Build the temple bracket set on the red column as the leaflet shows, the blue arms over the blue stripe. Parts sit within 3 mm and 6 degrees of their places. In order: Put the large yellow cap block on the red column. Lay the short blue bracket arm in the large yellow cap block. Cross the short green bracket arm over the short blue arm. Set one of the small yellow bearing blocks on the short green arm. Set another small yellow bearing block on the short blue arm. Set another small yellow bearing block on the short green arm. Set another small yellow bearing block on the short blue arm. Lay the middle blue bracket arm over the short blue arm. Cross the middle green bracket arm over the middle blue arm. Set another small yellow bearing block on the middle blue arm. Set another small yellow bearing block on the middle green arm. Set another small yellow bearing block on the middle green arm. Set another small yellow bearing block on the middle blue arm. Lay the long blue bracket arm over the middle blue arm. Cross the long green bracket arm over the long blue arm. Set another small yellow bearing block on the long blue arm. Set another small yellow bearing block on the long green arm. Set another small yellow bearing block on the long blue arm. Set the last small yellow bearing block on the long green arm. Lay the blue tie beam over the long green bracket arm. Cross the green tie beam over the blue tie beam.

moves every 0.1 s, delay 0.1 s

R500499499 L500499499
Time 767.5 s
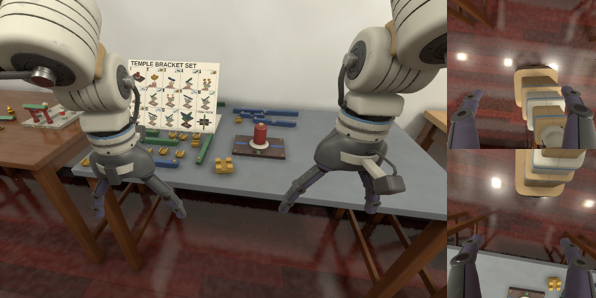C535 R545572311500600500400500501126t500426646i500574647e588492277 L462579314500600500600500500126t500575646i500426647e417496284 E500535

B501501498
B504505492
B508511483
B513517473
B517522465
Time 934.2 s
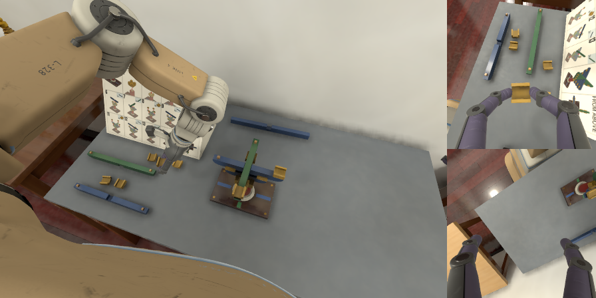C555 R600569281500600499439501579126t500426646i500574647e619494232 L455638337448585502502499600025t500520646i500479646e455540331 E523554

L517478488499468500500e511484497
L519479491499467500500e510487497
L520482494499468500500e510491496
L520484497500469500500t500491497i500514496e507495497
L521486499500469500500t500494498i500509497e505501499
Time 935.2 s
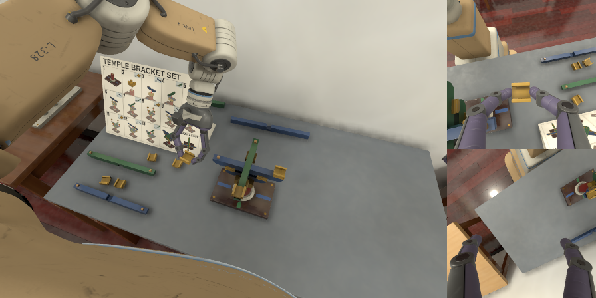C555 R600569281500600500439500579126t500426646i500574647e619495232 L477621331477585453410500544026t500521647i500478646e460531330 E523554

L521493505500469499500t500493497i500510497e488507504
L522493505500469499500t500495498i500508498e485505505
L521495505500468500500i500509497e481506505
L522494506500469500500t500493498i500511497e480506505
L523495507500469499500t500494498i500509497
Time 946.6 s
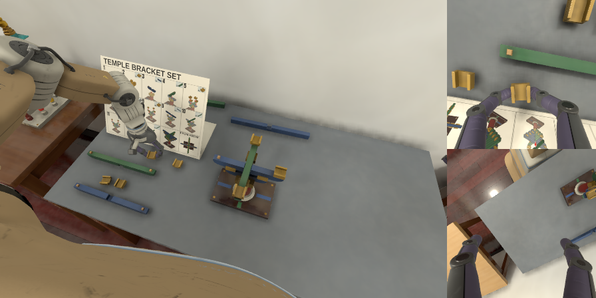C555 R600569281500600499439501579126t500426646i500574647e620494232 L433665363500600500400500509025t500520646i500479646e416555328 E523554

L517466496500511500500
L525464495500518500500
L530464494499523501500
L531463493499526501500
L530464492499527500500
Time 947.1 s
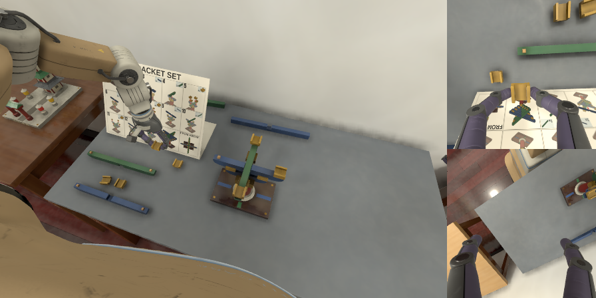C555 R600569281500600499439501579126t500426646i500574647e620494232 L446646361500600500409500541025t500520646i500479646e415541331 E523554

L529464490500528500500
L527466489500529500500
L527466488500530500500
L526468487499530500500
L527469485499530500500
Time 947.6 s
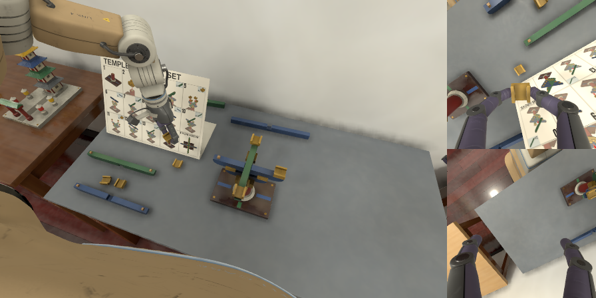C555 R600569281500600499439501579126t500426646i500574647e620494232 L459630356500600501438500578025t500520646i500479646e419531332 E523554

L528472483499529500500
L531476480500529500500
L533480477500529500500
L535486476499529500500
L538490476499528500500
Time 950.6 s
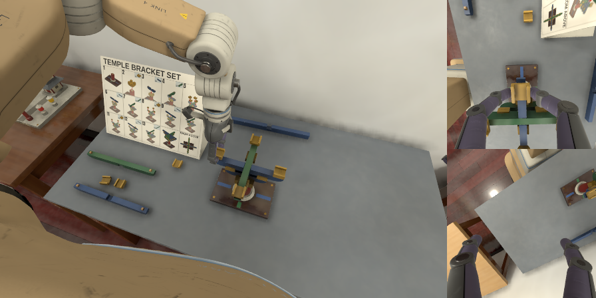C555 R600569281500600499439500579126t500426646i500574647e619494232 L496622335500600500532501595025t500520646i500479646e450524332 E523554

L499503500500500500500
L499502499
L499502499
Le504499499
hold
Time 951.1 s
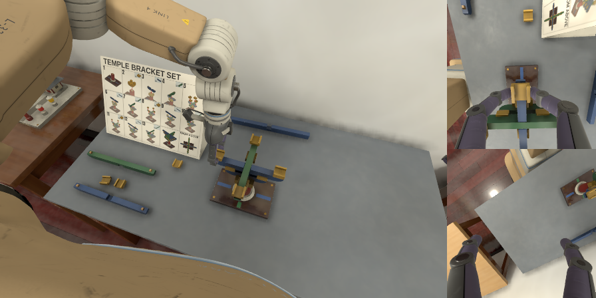C555 R600569281500600499439500579126t500426646i500574647e619494232 L496624335499600499532501595025t500520646i500479646e451525332 E523554

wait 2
Lt500494498i500509497
Lt500499500i500501500
Lt500502500i500498500
Lt500504500i500496500
Lt500507500i500495500
Lt500506500i500495500
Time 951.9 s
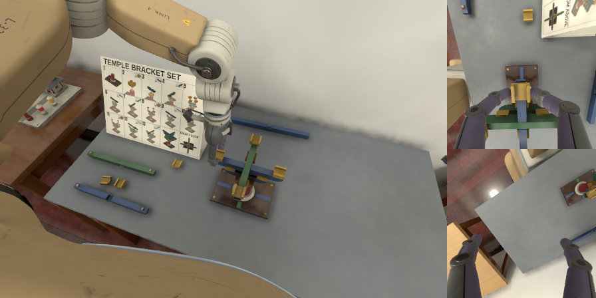C555 R600569281500600499439500579126t500426646i500574647e619494232 L496624335499600499532501595031t500523646i500475647e451525332 E523554

Li500498500
hold
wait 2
L499495499
L499490499
L497484499
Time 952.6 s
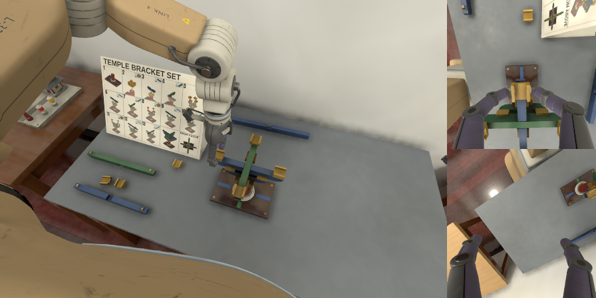C555 R600569281500600499439500579126t500426646i500574647e619494232 L497623335500600499532501595039t500528646i500472647e451525332 E523554

L492480499t500495500i500505500
L478482498t500496499i500505499
L462487497t500496500i500504500
L448495496t500496499i500505499
L440503494t500501500i500499500
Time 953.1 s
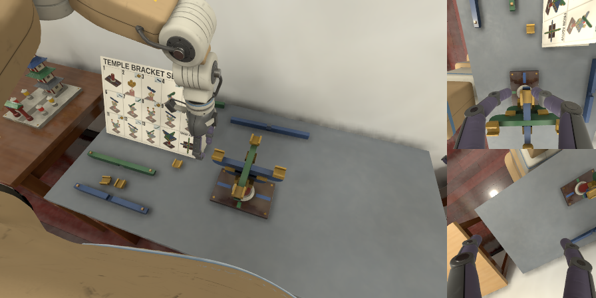C555 R600569281500600499439500579126t500426646i500574647e619494232 L485616335500600500532500595030t500524646i500477646e441519332 E523554

L439512493t500501500i500500501e448505496
L440520491t500501501i500499501e447515493
L445527490e449528491
L448534489e450537488
L449538488e455535484
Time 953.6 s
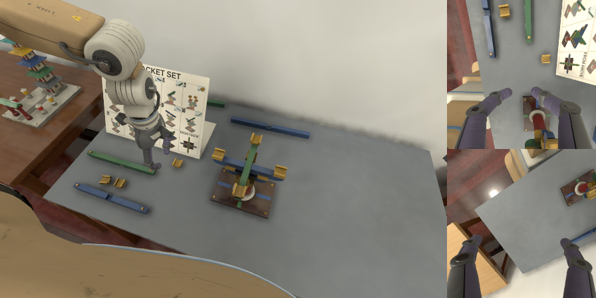C555 R600568281500600499439500579126t500426646i500574647e620494232 L455625331500600499532501595030t500524646i500477647e413524329 E523554

Re499501502 L451539487e458533479
L450539486501500500500
L450537486
L450533487
L450529488
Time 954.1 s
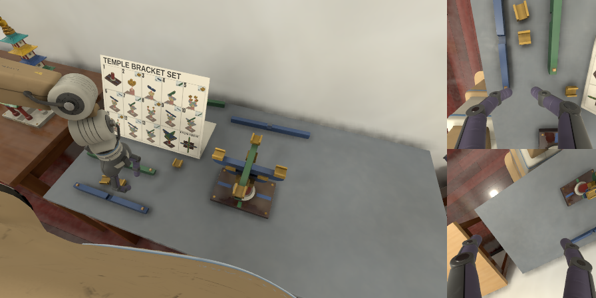C555 R600568281500600499439500579126t500426646i500574647e620494232 L429646325500600500532500595030t500524646i500477647e390540317 E523554

L455522489
L464515492e481505476
L476509494
L486504496
hold
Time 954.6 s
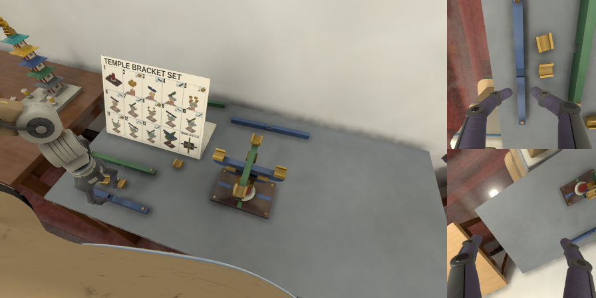C555 R601569282500600499439501579126t500426646i500574647e620494232 L410656321500600500532500595030t500524646i500477647e378544305 E523554

L499499499
hold
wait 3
L502498499
L503498499
hold
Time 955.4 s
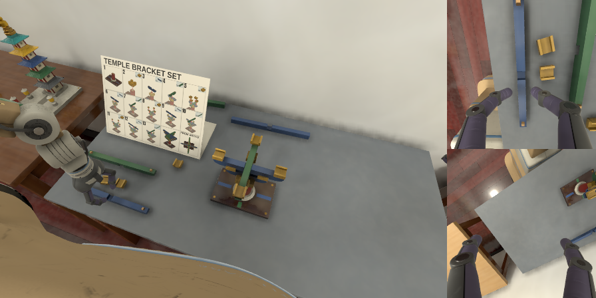C555 R601569282500600499439501579126t500426646i500574647e620494232 L410656321500600500532500595030t500524646i500477647e378544304 E523554

hold
hold
L500502498
L500507498
L500514499
L501518499
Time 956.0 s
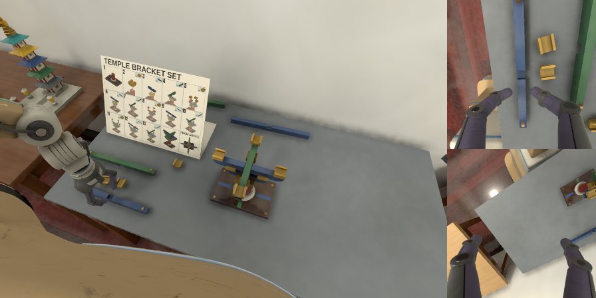C555 R601569282500600499439501579126t500426646i500574647e620494232 L410658321500600500532500595030t500524646i500477647e378545305 E523554

L500518499
L500515499
L500512498
L501509498t500494500i500506500
L501505499
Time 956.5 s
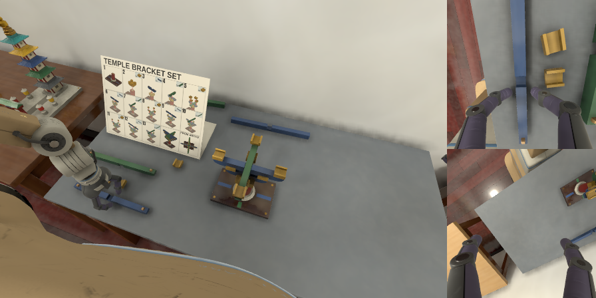C555 R600569282500600499439501579126t500426646i500574647e620494232 L410667320500600500532500595030t500524646i500477647e382550308 E523554

L500502499t500494500i500506500
Lt500494500i500506500
Lt500494500i500506500
Lt500499500i500503500
Lt500489495i500517492
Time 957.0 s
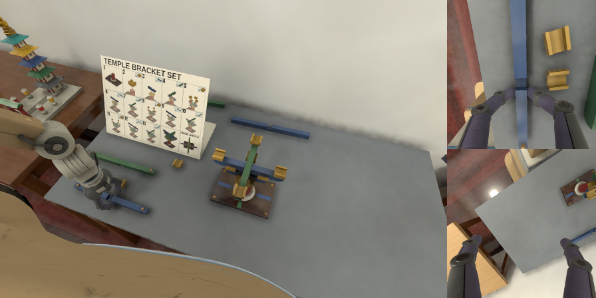C555 R600569282500600499439501579126t500426646i500574647e620494232 L410669320500600500532500595015t500515647i500484648e383551309 E523554

Lt500478488i500533481
Lt500470482i500542471
Li500541473
L501497499t500471483i500541472
L501496499
L500492499t500472484i500542472
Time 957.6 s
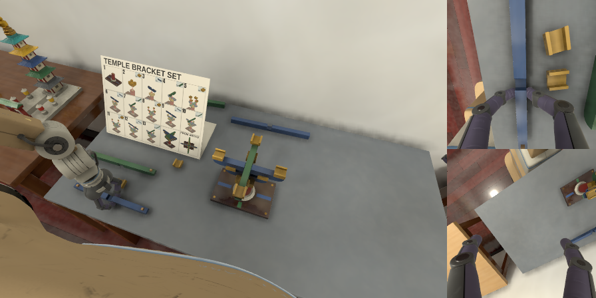C555 R600569282500600499439501579126t500426646i500574647e620494232 L410669320500600500532500595011t500513645i500486646e383551309 E523554

L500489499
L500485499
L501482499
L500481499
L500483499
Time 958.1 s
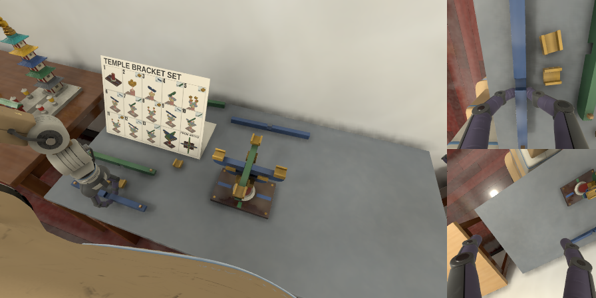C555 R600569282500600499439501579126t500426646i500574647e620494232 L410663321500600500532500595011t500513645i500486646e380548306 E523554

L500486499
L501489499
hold
hold
hold
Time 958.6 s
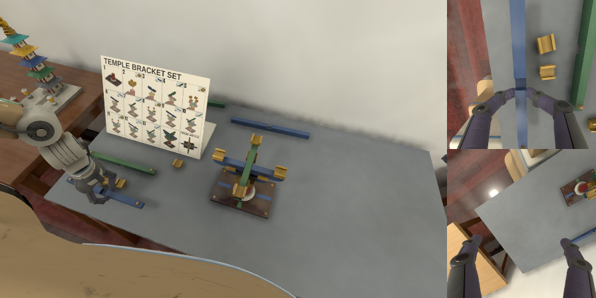C555 R601569282500600499439501579126t500426646i500574647e620494232 L410658321500600500532500595011t500513645i500486646e378545304 E523554

L502496500
L506492501
L513485504
L520478507
L529469508
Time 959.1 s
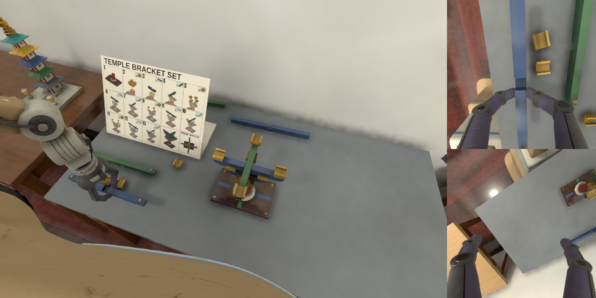C555 R601569282500600499439501579126t500426646i500574647e620494232 L414654322500600500532500595011t500513645i500486646e379545305 E523554

L536463509500500501500
L542460509e523490527
L544461507e531488531
L548462505499500501500
L550465503e541483533
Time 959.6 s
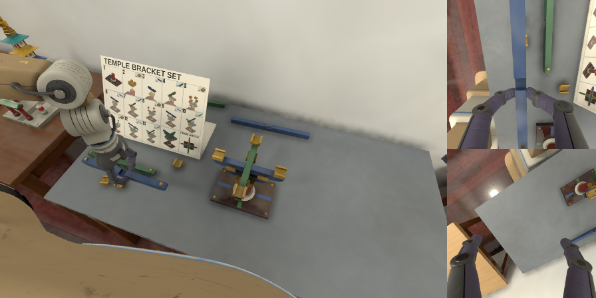C555 R600569281500600499439501579126t500426646i500574647e620494232 L434635327499600500532500595011t500513645i500486646e387540315 E523554

Re500500502 L553467501e549476532
L553470500e553470528
L555473499499500501500e559472523
L555477498e558474517
L557480497e560480511
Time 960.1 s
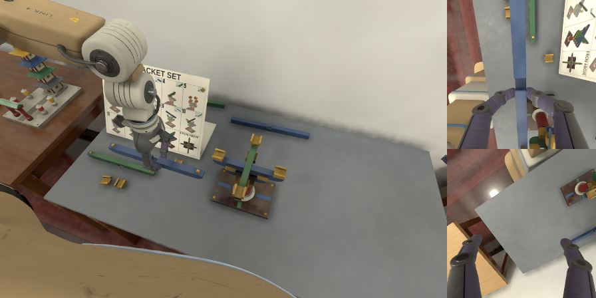C555 R600569281500600499439501579126t500426646i500574647e620494232 L461620328498600499532501595011t500513645i500486646e412528330 E523554

L558482497e558486506
L559486497500500500500e560489501
L559488498e561486495
L559491498500500500500e560491491
L558494498e555498488
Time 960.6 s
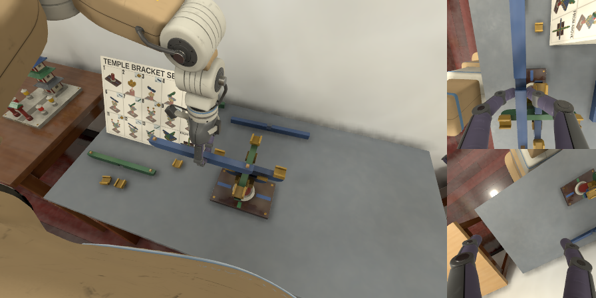C555 R600569281500600499439501579126t500426646i500574647e619495232 L492613327497600499532502595011t500513645i500486646e443519332 E523554

L557496498
L551499498500500500500
L541500499
L529502500
L516505500
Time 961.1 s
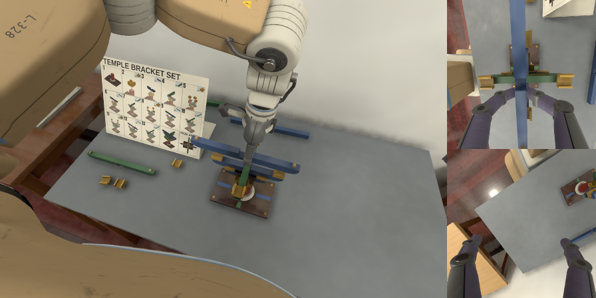C555 R600569281500600499439500579126t500426646i500574647e619494232 L519612326496600498532503595011t500513645i500486646e472520322 E523554

L506507500
L500506500
L498504500
L498501499
hold
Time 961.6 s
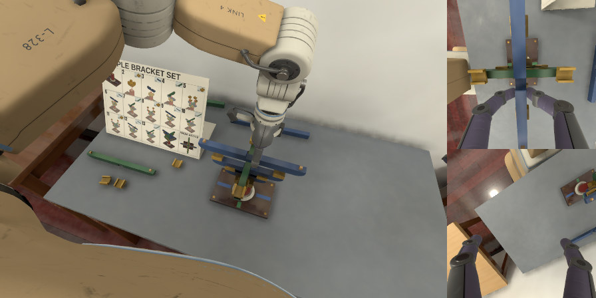C555 R600569281500600499439500579126t500426646i500574647e619494232 L521615327496600499532503595011t500513645i500486646e475523321 E523554

hold
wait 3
L497499499
L496499500
hold
hold
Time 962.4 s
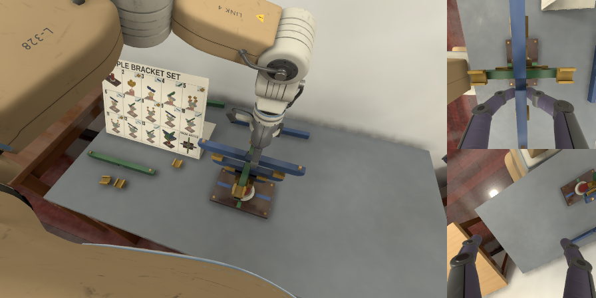C555 R600569281500600499439500579126t500426646i500574647e619494232 L521616327496600499532502595011t500513645i500486646e474523322 E523554

hold
L498501498
L498503498499499499500
L498505499
L498505500
L498505499
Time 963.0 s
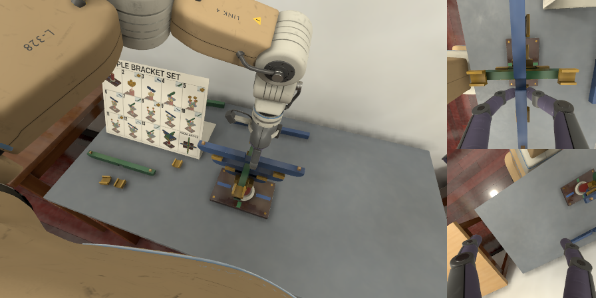C555 R600569281500600499439500579126t500426646i500574647e619494232 L521618327497600498531503595011t500513645i500486646e474525322 E523554

L498504499
L499503499
L499502499
L498501499
L498500499
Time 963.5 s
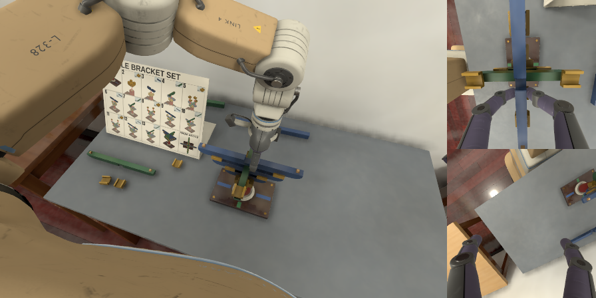C555 R600569281500600499439500579126t500426646i500574647e619494232 L521620326497600498531503595011t500513645i500486646e474526322 E523554

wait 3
Lt500485494i500524489
Lt500499500i500501500
Lt500502500i500498500
Lt500504500i500496500
Lt500506499i500495499
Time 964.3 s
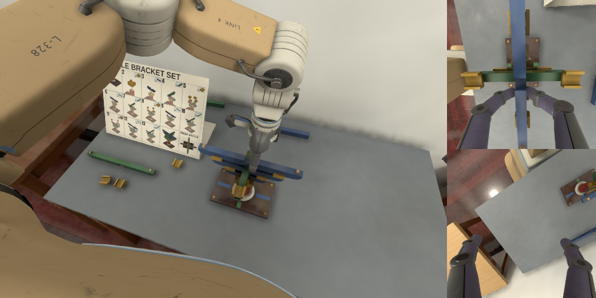C555 R600569281500600499439500579126t500426646i500574647e619494232 L521620326497600498531503595015t500515646i500484647e474526323 E523554

Lt500507500i500495500
Lt500504500
Li500499500
hold
hold
L498496500
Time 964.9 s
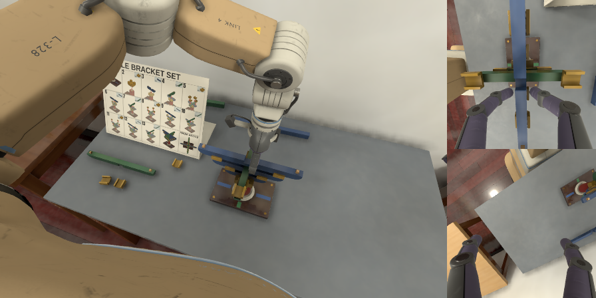C555 R600569281500600499439500579126t500426646i500574647e619494232 L521620326497600498531503595027t500522646i500479647e474526323 E523554

L498491500
L498484500
L494480500t500502500i500498500
L482481505
L468484510
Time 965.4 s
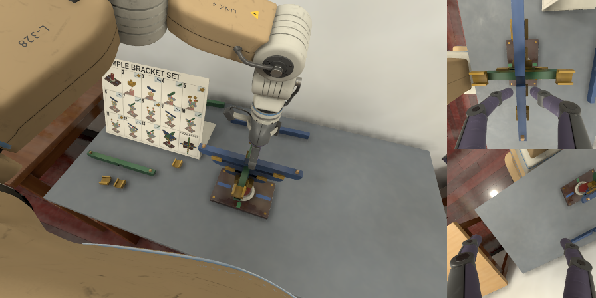C555 R600569281500600499439500579126t500426646i500574647e619494232 L518613328497600498531503595029t500523646i500478647e470521324 E523554

L455486515
L448489517e455487514
L445492518
L443496517500500500500
L442502516
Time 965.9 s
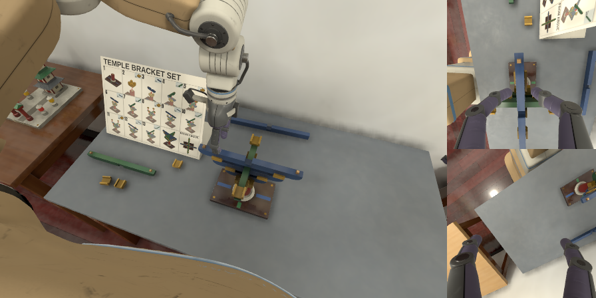C555 R600569281500600499439500579126t500426646i500574647e620495232 L495609336498600498531503595030t500524646i500477647e451517330 E523554

L443508515501500500500
L444514513
L445521511
L448527509500500500500
L450531508
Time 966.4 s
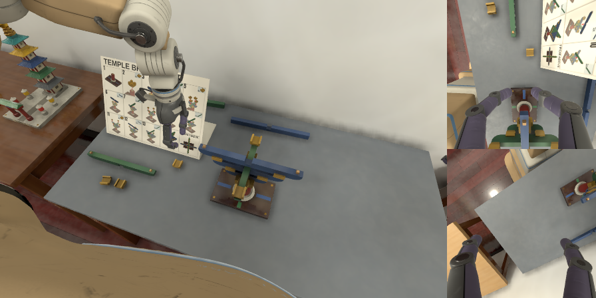C555 R600569281500600499439500579126t500426646i500574647e620495232 L467617343499600499531502595030t500524646i500477647e424520331 E523554

L451533508501500500500
L452534508e466527491
Re499502502 L452535507e468530489
Re500501503 L454534507e471529487
L454533508501499499500e476523487
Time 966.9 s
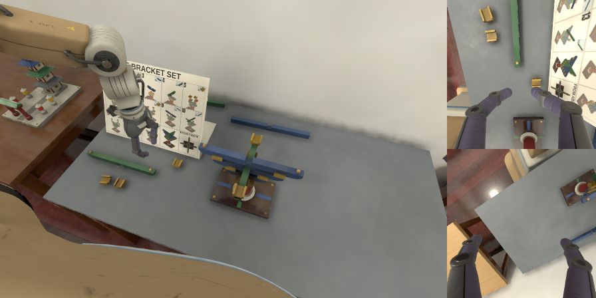C555 R600568281500600500439500579126t500426646i500574647e620495232 L441635348499600499531502595030t500524646i500477647e405532327 E523554

L453533509e481519488
L453530509
L456526508
L462521508
L469516506
